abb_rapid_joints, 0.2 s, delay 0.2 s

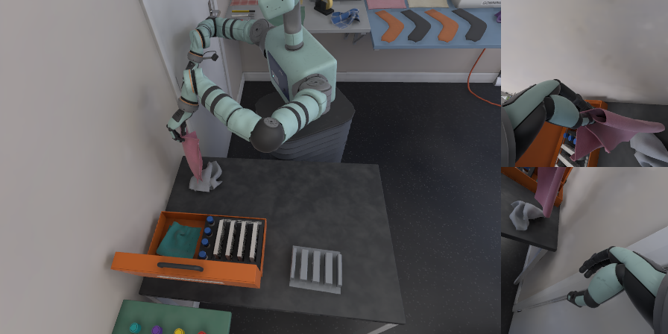R joints 55 70 -29 134 100 -97 72, 425 -181 221, 0 0 -100, 88 47 0, 36, tips 13 15 104, 18 64 105, 4 64 105. L joints 104 62 -71 108 110 -116 126, 532 166 305, 1 0 -100, -93 -37 -1, 0, tips 12 -33 105, 19 -41 105, 3 -41 106. Torso joints 242. Base. Camera 487 882 1010, -14 -58 -80, -94 34 -8
T_ROB_R: MoveAbsJ [55.4,70.3,-28.5,134.3,99.7,-97.4,72.4], vmax, fine, tool0;
T_ROB_R: g_MoveTo 36.2;
T_ROB_R: Set_thumb [12.7,15.1,104.4];
T_ROB_R: Set_index [17.8,63.7,105.1];
T_ROB_R: Set_middle [3.7,64.0,105.0];
T_ROB_L: MoveAbsJ [103.7,62.0,-70.9,107.5,109.7,-116.1,126.2], vmax, fine, tool0;
T_ROB_L: g_MoveTo 0.0;
T_ROB_L: Set_thumb [11.6,-33.0,105.2];
T_ROB_L: Set_index [18.9,-41.1,105.2];
T_ROB_L: Set_middle [3.2,-40.6,106.3];
Set_torso [242.2];
Set_base [0.0,0.0,0.0];

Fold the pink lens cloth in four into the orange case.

T_ROB_R: g_MoveTo 35.8;
T_ROB_R: Set_thumb [12.8,15.0,104.4];
T_ROB_R: Set_index [17.8,63.6,105.2];
T_ROB_R: Set_middle [3.7,64.5,105.1];
T_ROB_L: MoveAbsJ [104.7,61.9,-75.6,102.8,108.6,-119.2,134.6], vmax, fine, tool0;
T_ROB_L: Set_thumb [14.9,-56.4,95.2];
T_ROB_L: Set_index [15.6,-26.0,97.9];
T_ROB_L: Set_middle [4.2,-31.9,101.5];
Set_base [0.1,-0.1,0.0];
